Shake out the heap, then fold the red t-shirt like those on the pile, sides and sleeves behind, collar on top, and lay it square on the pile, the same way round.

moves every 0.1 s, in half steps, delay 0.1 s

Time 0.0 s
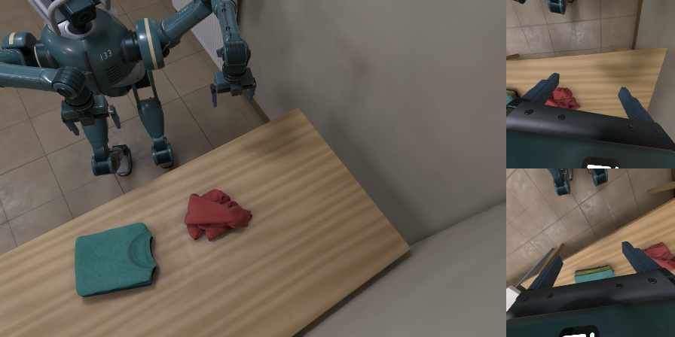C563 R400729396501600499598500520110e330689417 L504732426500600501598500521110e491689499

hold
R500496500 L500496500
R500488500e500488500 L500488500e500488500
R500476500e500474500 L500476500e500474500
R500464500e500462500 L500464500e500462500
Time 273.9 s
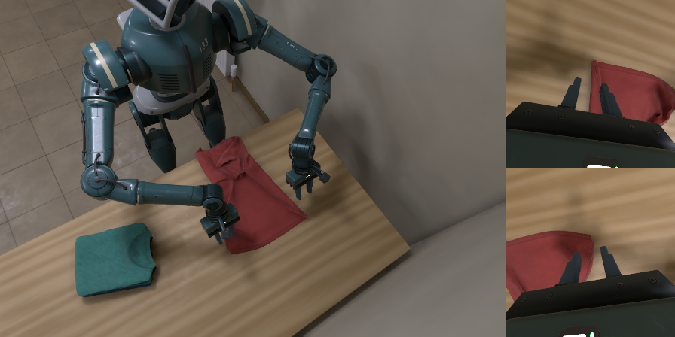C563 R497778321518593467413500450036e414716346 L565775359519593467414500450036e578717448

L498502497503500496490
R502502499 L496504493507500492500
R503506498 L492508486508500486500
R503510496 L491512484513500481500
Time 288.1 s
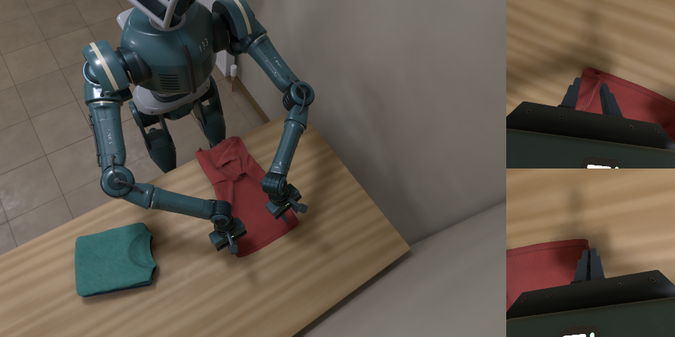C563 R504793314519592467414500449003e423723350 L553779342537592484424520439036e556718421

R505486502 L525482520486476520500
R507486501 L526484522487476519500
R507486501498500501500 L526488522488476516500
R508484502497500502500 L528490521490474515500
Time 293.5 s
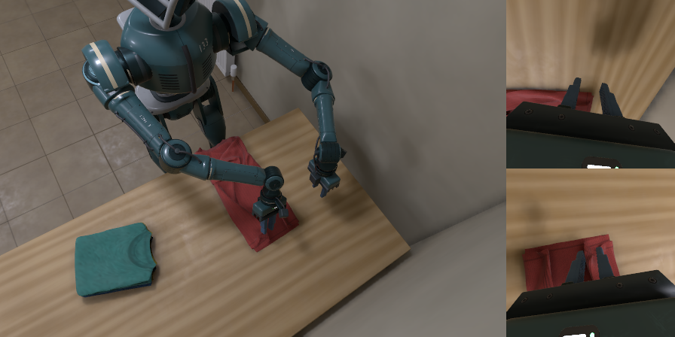C563 R532785329499585448417470452022e461720368 L579773361510598484543481412036e575722446

R497490499503504498500
R495490498506508494500 L500498500
R492488498507512492500 L497498499
R489484497509516488500 L495498498
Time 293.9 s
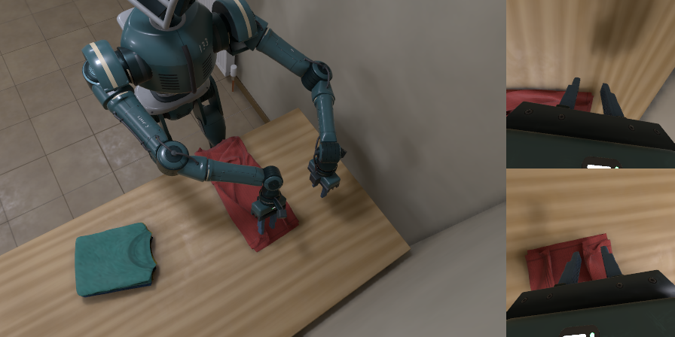C563 R531782329499587451414474455038e459719366 L578773361510598484543481412039e575722446

R488482500510520485500 L494498497501500502500
R485480497511522482500 L493498495
R486480496513522481500 L490498494
R486480496513524483500 L490498494500498500500
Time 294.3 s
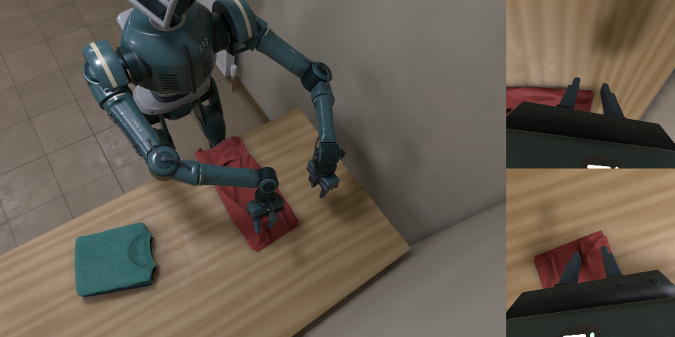C563 R528778329503590457406488467038e454717361 L577772361509598484543482412039e574722445

R487484498513524483500 L490496494
R490486499513522481500 L490498494
R489488497513522483500 L487498493501500502500
R489488497513524486500 L487498493
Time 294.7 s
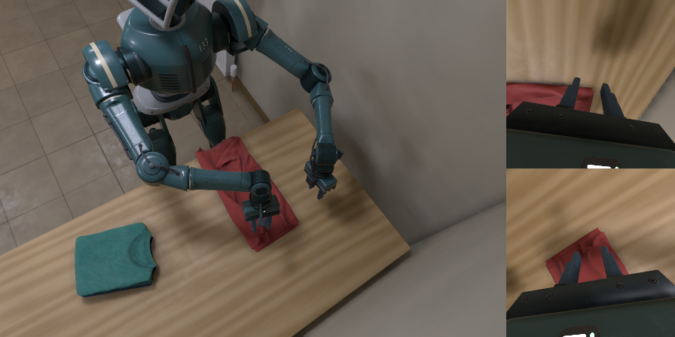C563 R526775328509593465401504483038e448717357 L575772359509598484544482412039e574722444

R490490499514526488500 L486498492501498502500
R490490499514526488500 L483498491501498502500
R490490499514526488500 L482498489501498502500
R490492499513526490500 L480496488499498503500
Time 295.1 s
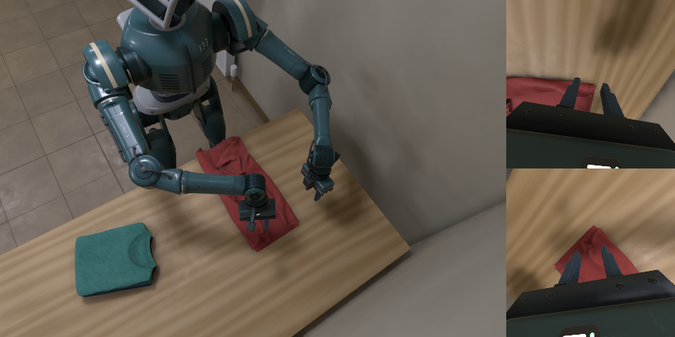C563 R524772328513595472401514503038e443718355 L571771358508599485545483412039e572722441

R490492499513526490500 L479496487499498503500
R489492497515528489500 L479498487
R490494499515528489500 L479498487502500503500
R493494499515526489500 L476498486
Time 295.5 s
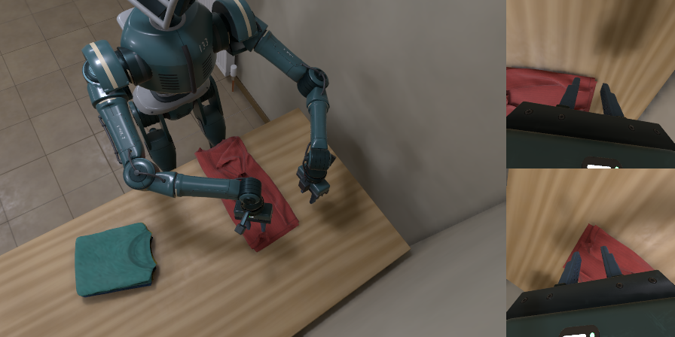C563 R521771327516597479405521525038e440719353 L567771355506599485547484413039e571722439

R495496498513526490500 L477496488499498503500
R495496498513526490500 L477498488499498503500
R496498500513526490500 L479498487501498502500
R497500499514528492500 L480498486501498502500
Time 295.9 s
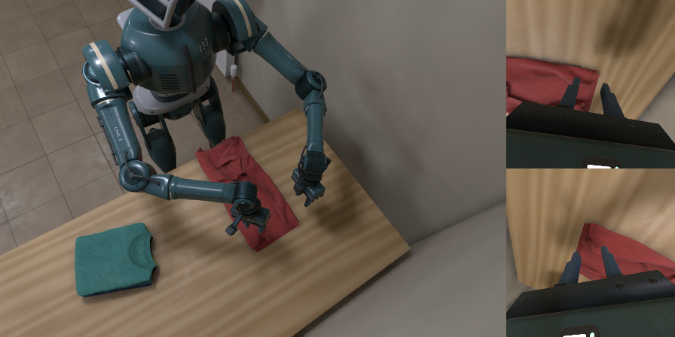C563 R520770327520597485414524545038e437720353 L562770352504599486548485413039e568722435

R497500499515528494500 L479498487502498503500
R497500499513528495500 L480500488
R496500500511528496500 L480500488499500503500
R497500499514528497500 L480498488499500503500
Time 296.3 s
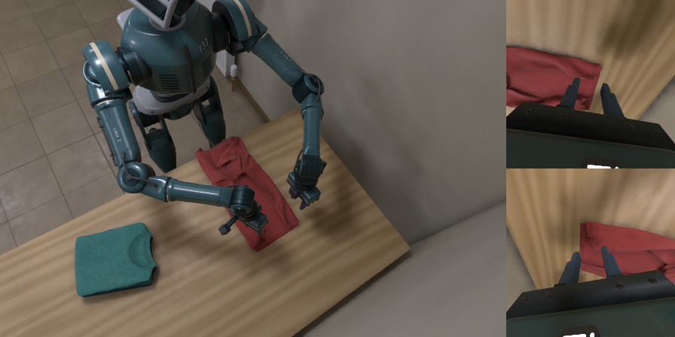C563 R519770327522597490427523565038e436722353 L557770350503599487549487414039e566721432

R497500499514528497500 L480498488500500504500
R498500501514528497500 L480500488
R498500501512526498500 L482500489501498502500
R500500500510522497500 L485500490501498502500
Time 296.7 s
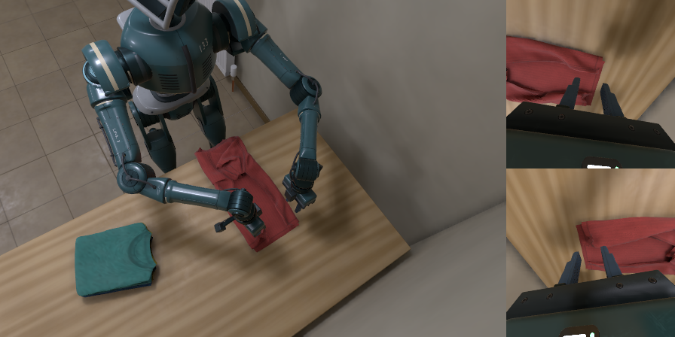C563 R519770327523597496443517581038e435723353 L553770347500599487549488414039e564721429

R500500500508516498500 L489500492
R500500500506510499500 L493500495
R501500502502506499500
hold
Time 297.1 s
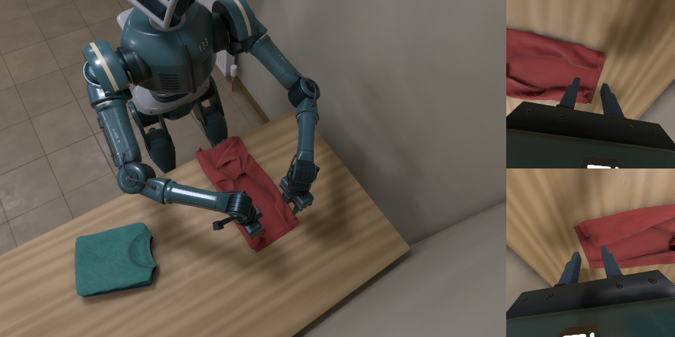C563 R519770327524597498453513587038e435724353 L551770346500599487550489414039e562721427

R500500500500500500500
hold
hold
B501500500
B507503500
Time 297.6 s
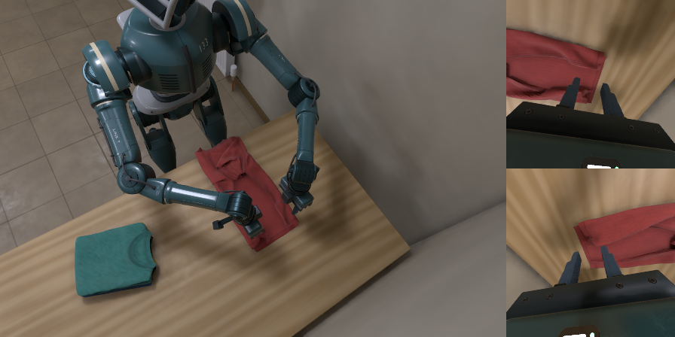C563 R519770327525597498453514587038e435724353 L551770346500599487550489414039e562721427

L500500500501500502500 B517508500
B523510500
B517507500
hold
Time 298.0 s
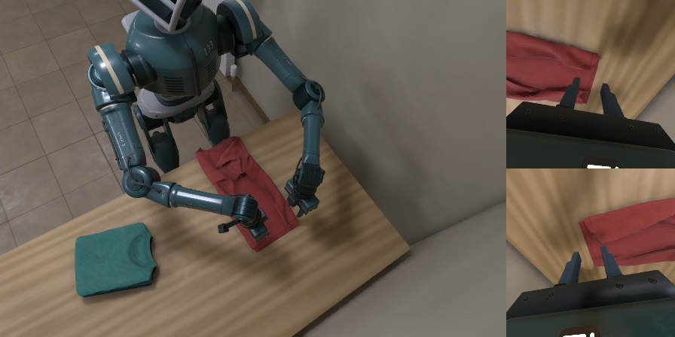C563 R524770323525597498453514587038e440724349 L556770342499599488550490414039e567721423

R495494503
hold
hold
hold
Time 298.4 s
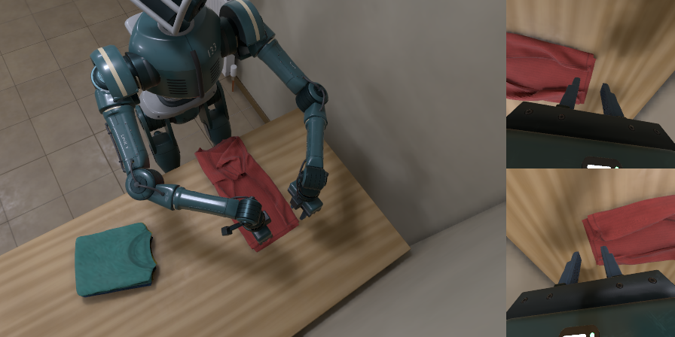C563 R525769323525597498453514587038e442724348 L557769341499599487550490414039e568721422

hold
hold
hold
L500502500
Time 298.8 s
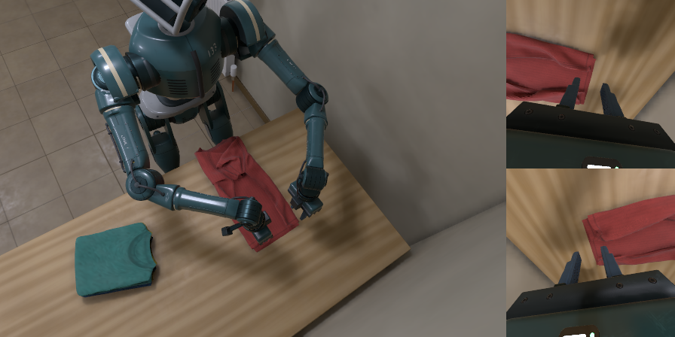C563 R525770322525597498453514587038e441724348 L557769341499599488550490414039e568721422

R500510500e500510500 L500510500e500510500
R500526500e500526500 L500526500e500526500
R500542500e500540500 L500542500e500540500
R500550500e500546500 L500550500e500546500
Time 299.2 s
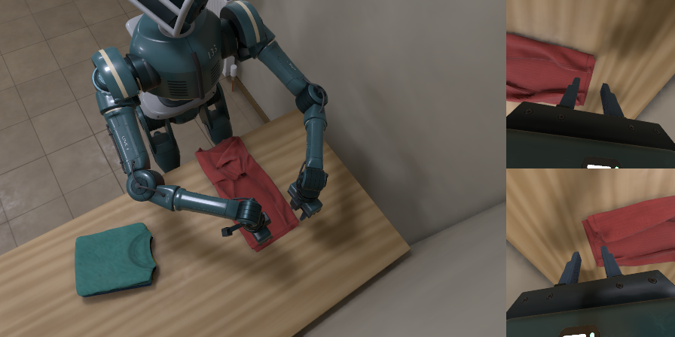C563 R525772322525597498453514587038e442726348 L557772341499599488550490414039e568724422

R500552500e501548502 L500552500e498548501
R500548500e501544502 L500546500e498544501
R500536500e500538500 L500536500e500538500
R500522500e499530498 L500522500e502530499
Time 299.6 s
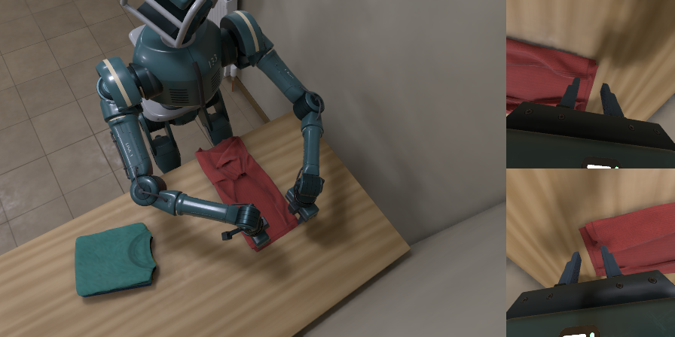C563 R525783322525597498453514587038e442736348 L557783341499599488550490414039e568734422

hold
hold
hold
hold
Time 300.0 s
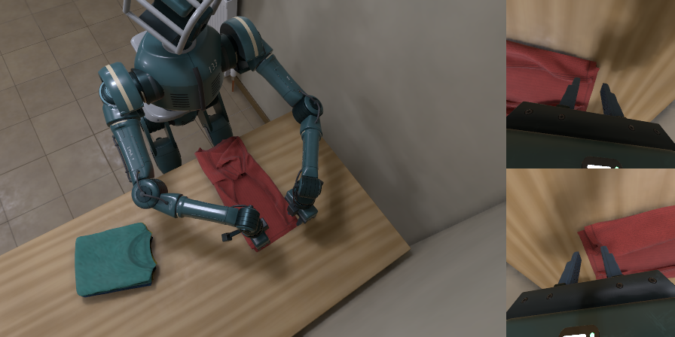C563 R525786322525597498453514587038e442740348 L557786341499599487550490414039e568737422

hold
R502504499500500504512 L501504497503500501509
R503506496502500508500 L501508497504500500500
R503510494502498512500 L503512496509500500500
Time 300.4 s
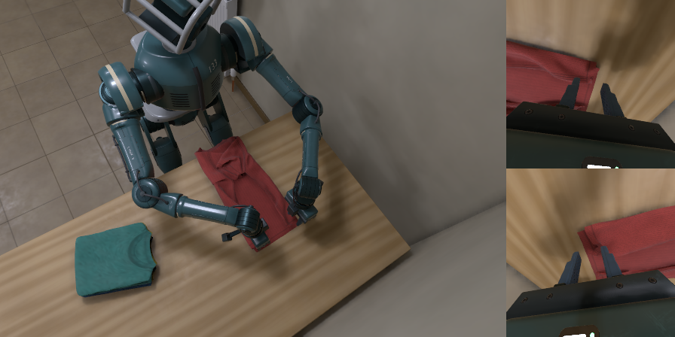C563 R525786322523597498453513587042e442740348 L557786341499599488550490414044e568737422

R504516491503498517500 L503516494512500500500
R504520491504498523500 L503518494512500500500
R502522492504498523500 L503522496513500499500
R500522496502498520500 L502524499512500500500
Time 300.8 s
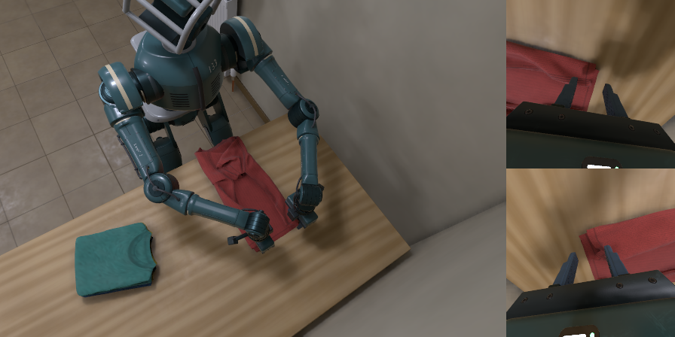C563 R526789321511599502451504587050e453736352 L558789340499600496550497414048e563736417

R498522497501498513500 L500524500507500501500
R499520498500500509500 L502522499503500501500
R500518500498500505500 L500520500
R500516500 L500516500502500499500
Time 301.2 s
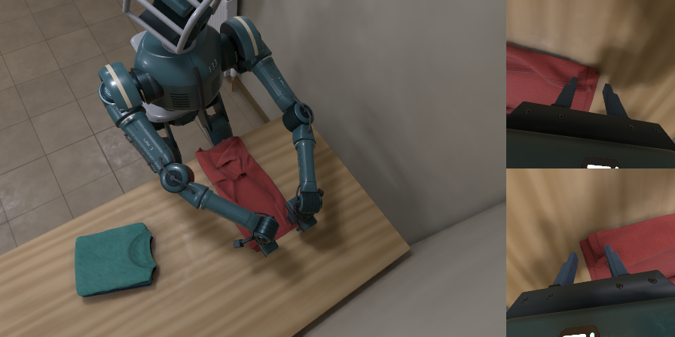C563 R526794320501600504450497586050e463733358 L558794340499600502550502414048e558736414

R500512500 L500510500
R500506500500500500500 L500504500
hold
hold
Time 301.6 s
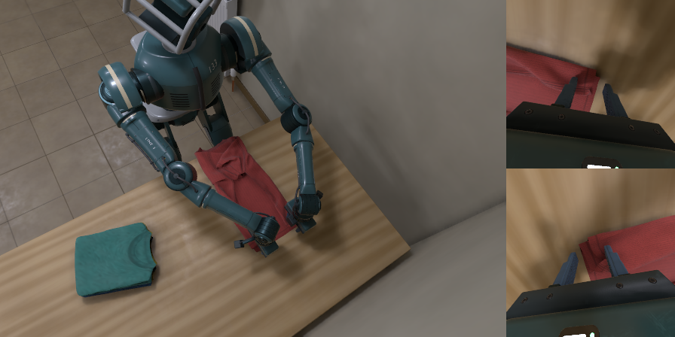C563 R526797320499600503450497586050e464734359 L558797339499600503550503414048e557737413

hold
L500502500501500502500
R500506500 L500508500
R500512500 L499512498
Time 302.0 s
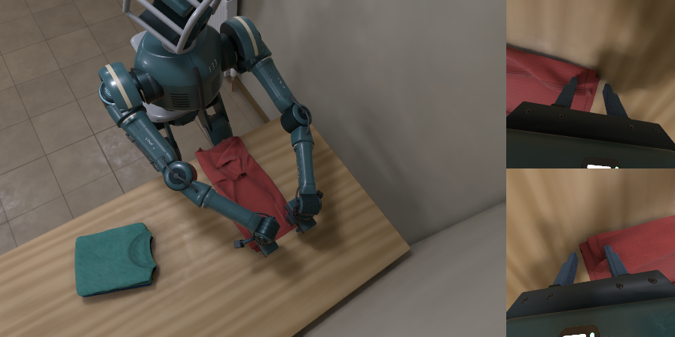C563 R526797320499600503450497586050e464734359 L558797340498600503550504414048e557737413

R501516502 L498514501
R500514500 L498514501
R500512500 L500512500
L500510500
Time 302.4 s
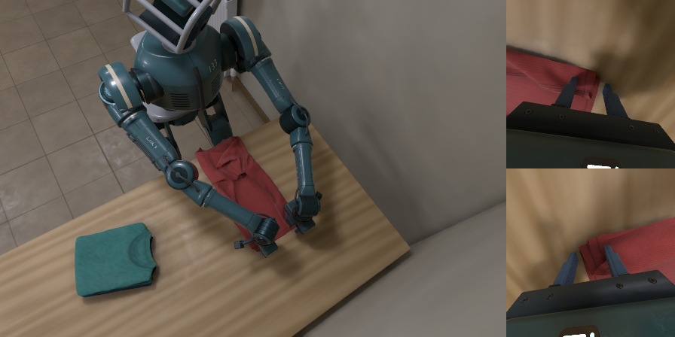C563 R526799320499600503450497586050e465734360 L558799340498600503550504414048e556738413

hold
R500508500
L500506500
R500506500500500500495 L500506500500500500495
R499506503 L501506502
R497508504498500501490 L499506503499500498494
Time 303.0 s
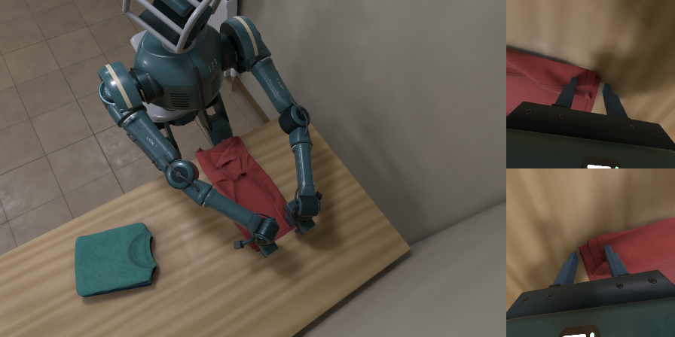C563 R526799320499600503450496586049e465734360 L558799340498600504550504414043e556738412

R497506504 L499506503
R498506501500500500493 L499506503500500500494
R497508504 L500508504
R497508504500500500495 L500508504498500501494
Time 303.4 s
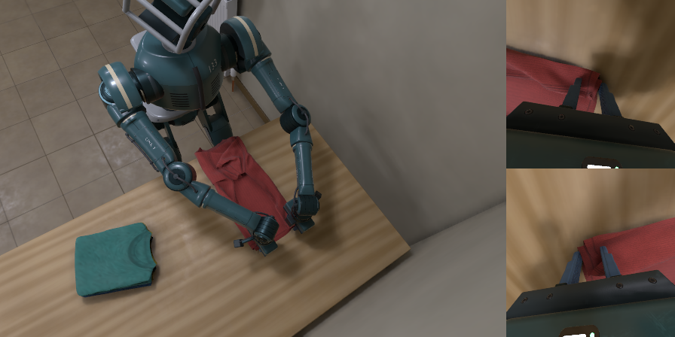C563 R526799321498600503450497586032e464735359 L557799340498600504550504413032e557738413

R497506504 L498506505
R497506502500502500494 L500506504500498500495
R497508504 L498508505
R497508502500500500494 L497508504500500500493
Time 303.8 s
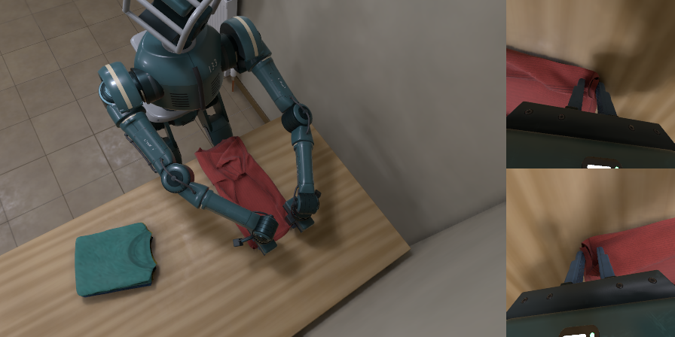C563 R525799322498600503450496586022e462736358 L557799341498600503550504414022e558739415

R497506504 L498506505
R497506502500500500494 L500508504500500500495
R496508505 L498508505
R496508505501500502495 L498506505502500499496
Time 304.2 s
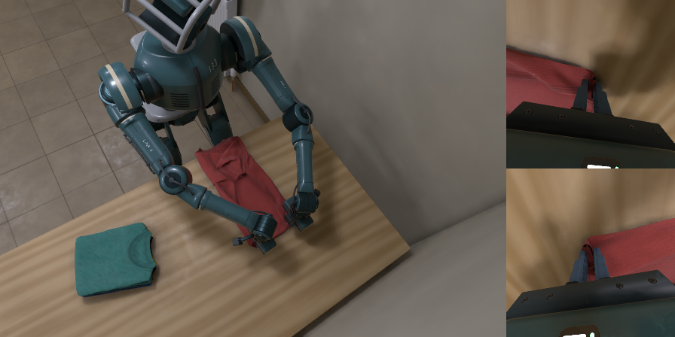C563 R525799323499600503450497586012e460737357 L557799342498600503550503414012e559740416

R496506505
R496508505 L500508504
R496508505 L498506505
R496508505 L497506506
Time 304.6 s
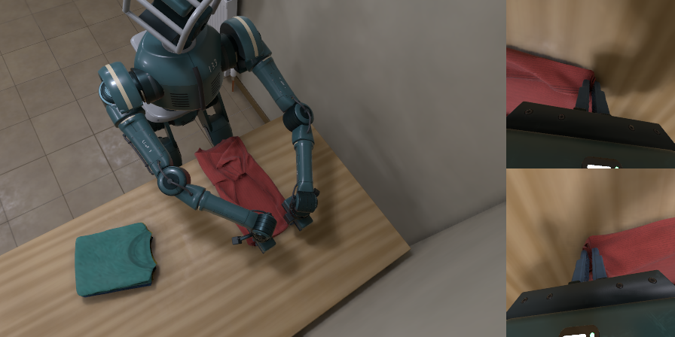C563 R524799324499600503450496586007e459737357 L556799343498600503550503413007e560740416

hold
R497506502500500500500
L501508502
R498508501
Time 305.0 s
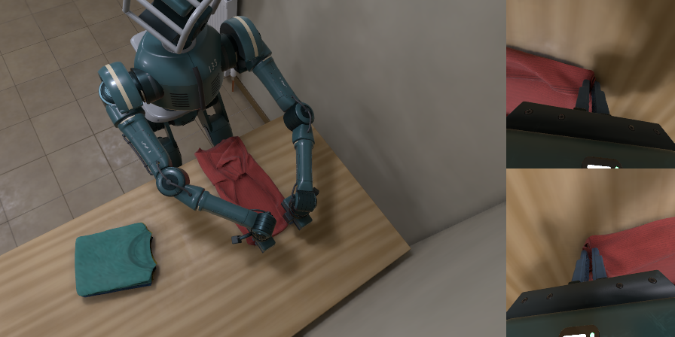C563 R524799324499600503450497586007e458738356 L556799343498600503550503414007e560740417

hold
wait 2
R497504499501500502500 L499502503
R496498500 L500496504
R497490502502500503500 L500486504503500501500
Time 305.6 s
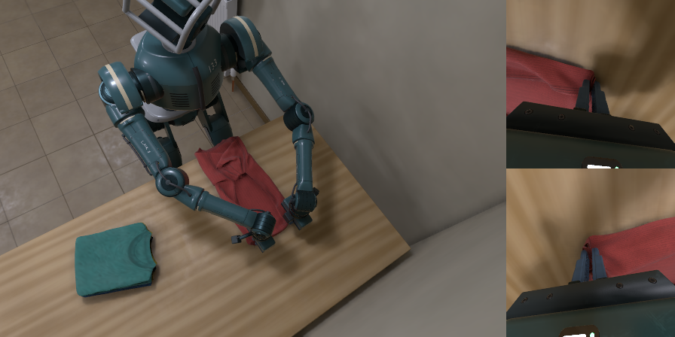C563 R524799324499600503450497586007e458738356 L556799343498600503550504414007e560740417

R495480503504500503500 L500476504
R496472505504500503500 L497470504504500503500
R494470506504500503500 L495468507
R496468509504500503500 L493466508504500503500
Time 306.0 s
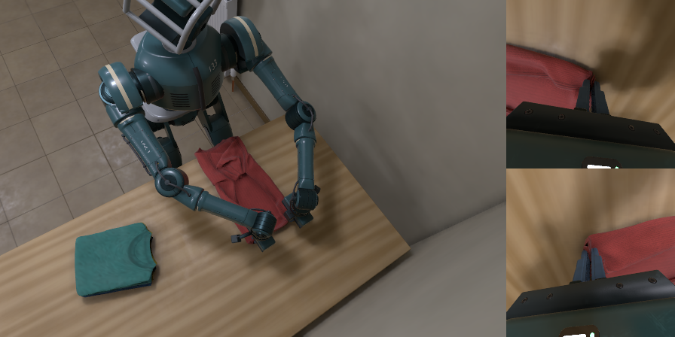C563 R523795325497600505450494586005e458736355 L556795344497600505550506414006e562738417

R494466510505500504500 L495466512506500503500
R492466514506500503500 L492468514506500503500
R490468515506500503500 L490468515504500503500
R490468515 L492468514504500503500
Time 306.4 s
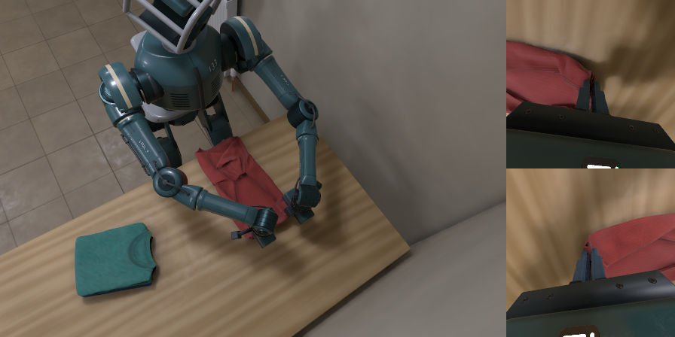C563 R522788327495599509450490586005e457734354 L554788347496600509550510414006e563736417

R493468516 L492470514
R490470515501500502500 L490472515
R490472515 L490472515
R491474517 L491472517
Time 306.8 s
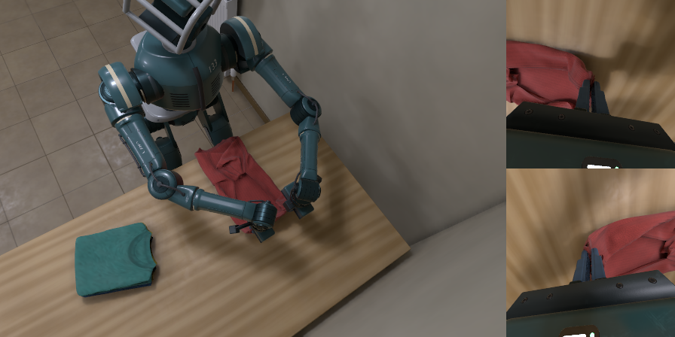C563 R520781330494599510450488586005e454732351 L552781350495599510550511414006e566734419

R489474518 L489472518
R487474519500500500500 L487472519500500500500e520480514
R487474519499500498500 L487474519e522472515
R489476518e481488487 L490476519e520476514
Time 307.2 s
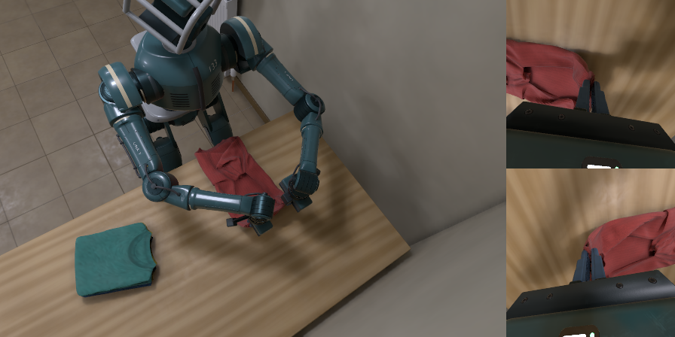C563 R518775334494599510450488586005e450731349 L550775354495599510550511414006e569732421

R491480517e484482488 L491480517500500500500e514482513
R492486514e488484491 L492486511e509484508
R494492510e493490495 L495490507e508486507
R497496504e496494497
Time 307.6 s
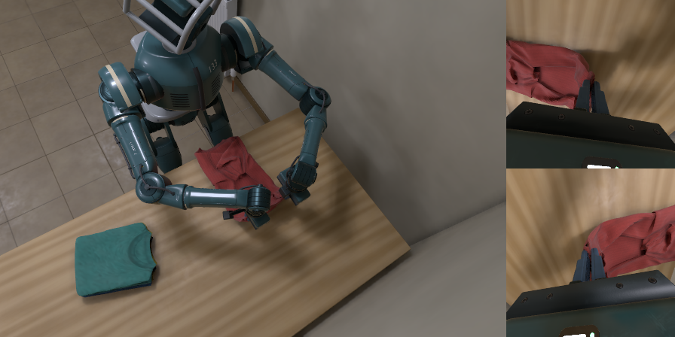C563 R516770338494599509450489586005e446729347 L548771357495599509550511414006e572727423

L498498501
L498500501
hold
R500500500
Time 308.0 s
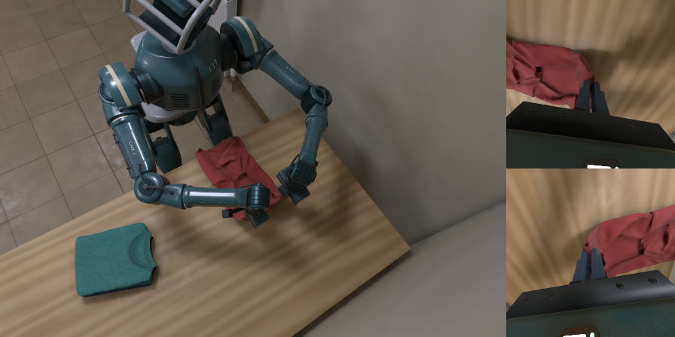C563 R515770338494599510450489586005e446728347 L548770358495599510550511414006e573726424

B499500500
B493500500
B482500500
B469500500
B457500500
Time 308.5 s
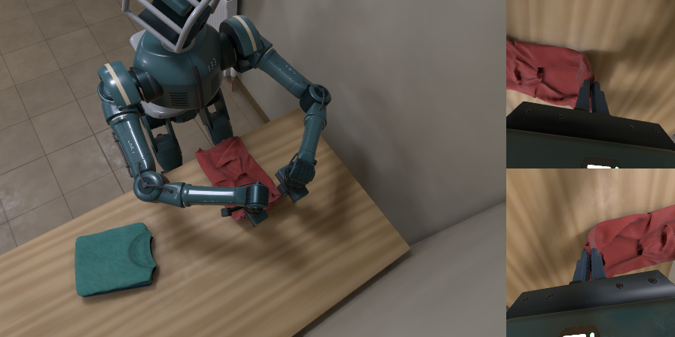C563 R515770340494599510450488586005e444728350 L547770359495599510550511414006e571726427

B447500500
B441500500
B437500500
B436500500
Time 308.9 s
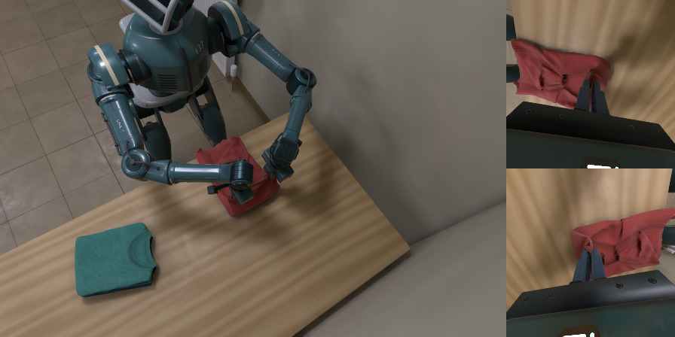C563 R503770360494599510450489586005e434728368 L535770379495599510550511414006e560726445

B438500500
B444500500
B451500500
B461500500
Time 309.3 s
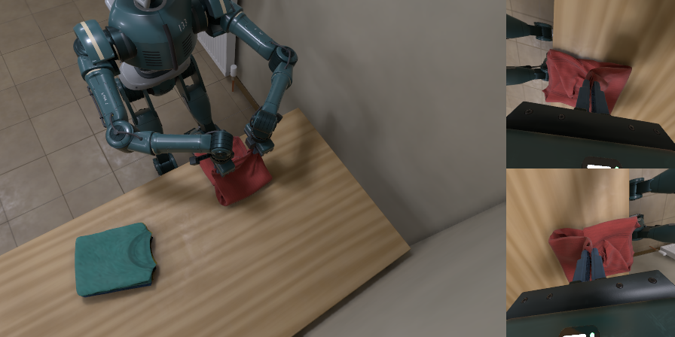C563 R489770383494599510450489586005e420728391 L522770403495599510550511414006e547726469

B473500500
B486500500
hold
hold
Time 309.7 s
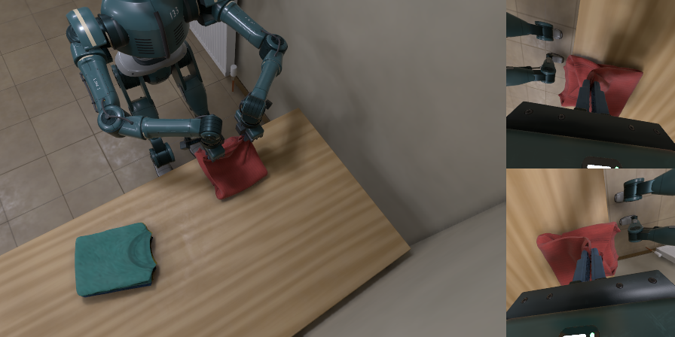C563 R483770394494599509450489586005e414728403 L515770414495599509550511414006e541726480

hold
hold
hold
hold
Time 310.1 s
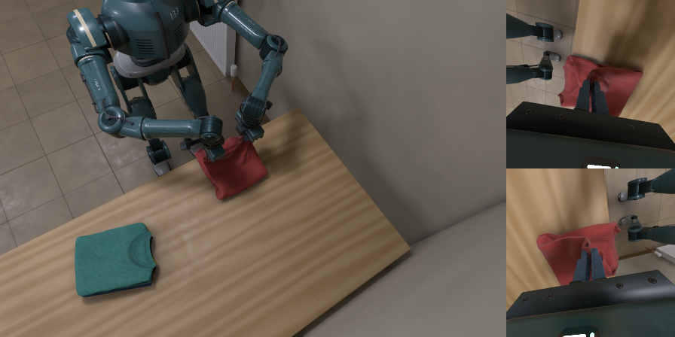C563 R483770394494599510450489586005e414728402 L515770413495599510550511414006e541726479

hold
R499502503496500497500 L499502503496500497500
R497504506493500495500 L496504505493500495500
R494508510489500492500 L495508507487500493500
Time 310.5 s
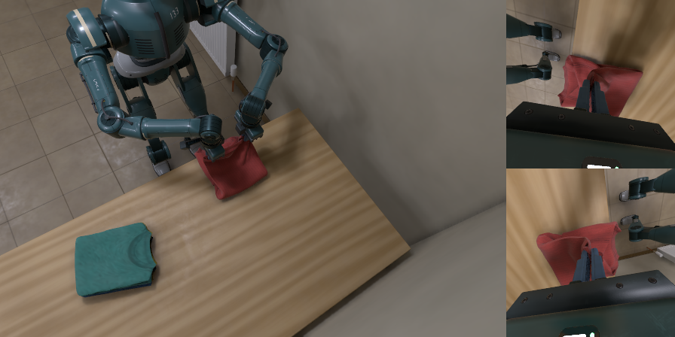C563 R483770394495600508450491586005e413728402 L515770414496600508550509414006e541726480

R492512511483500491500 L494512510483500491500
R492516514480500488500 L493514513481500487500
R490518515478500485500 L493516513478498485500
R488516516478500485500 L493518513476498486500
